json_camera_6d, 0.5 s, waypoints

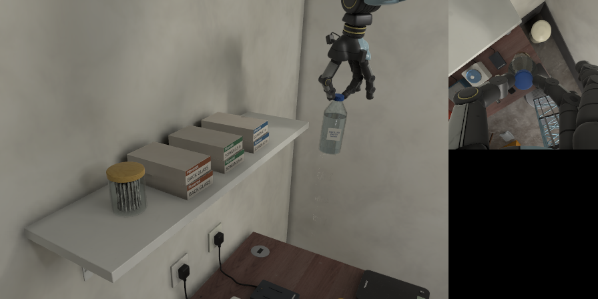R 348 -172 1166, -6 84 55, 93 -15 34, 28, tips 0 -26 174, 30 95 176, 0 25 177, -30 95 176. Camera 982, 0 -92 -39
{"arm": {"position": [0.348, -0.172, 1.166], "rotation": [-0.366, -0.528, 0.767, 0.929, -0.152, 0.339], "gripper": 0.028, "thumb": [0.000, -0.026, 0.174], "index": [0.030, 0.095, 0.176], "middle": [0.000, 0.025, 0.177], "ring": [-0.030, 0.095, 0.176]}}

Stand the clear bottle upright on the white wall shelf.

{"arm": {"position": [0.303, -0.271, 1.134], "rotation": [-0.422, -0.557, 0.715, 0.902, -0.184, 0.390], "gripper": 0.013, "thumb": [0.000, 0.003, 0.162], "index": [0.030, 0.095, 0.176], "middle": [0.000, -0.020, 0.153], "ring": [-0.030, 0.096, 0.176]}}
